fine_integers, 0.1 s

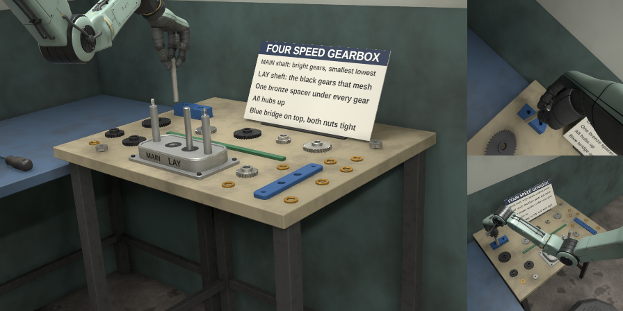R 763 297 162, 5 1 -100, 98 19 5, 4, tips 20 43 148, 30 63 150, 8 70 149, -13 51 67. Base. Camera -426 -1104 494, 67 67 -32, 69 -72 -6
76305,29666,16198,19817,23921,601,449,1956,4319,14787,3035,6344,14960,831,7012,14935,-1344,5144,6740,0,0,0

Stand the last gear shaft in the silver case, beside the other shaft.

72903,26663,16783,19847,23958,528,0,2029,5101,14554,2965,6061,14861,792,6589,14766,-1339,5060,6795,-11,0,-1
